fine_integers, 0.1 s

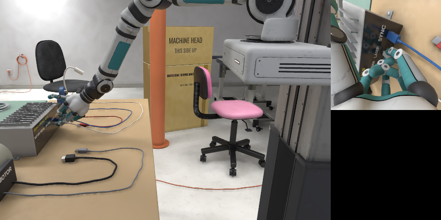R 802 -217 58, 75 7 -65, -59 50 -63, 86, tips 0 -118 127, 12 -5 149, -13 -17 93, -8 11 149, 12 4 124. Camera 310 774 452, 5 -95 -32, -100 -5 1
80168,-21701,5789,-11993,19925,-4611,8566,0,-11833,12682,1226,-471,14889,-1268,-1674,9334,-752,1079,14862,1216,404,12374

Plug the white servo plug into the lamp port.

80485,-21653,5771,-11989,19905,-4615,7019,0,-11913,12738,355,-27,14429,-1274,-1662,9348,-141,327,14401,1300,388,12291
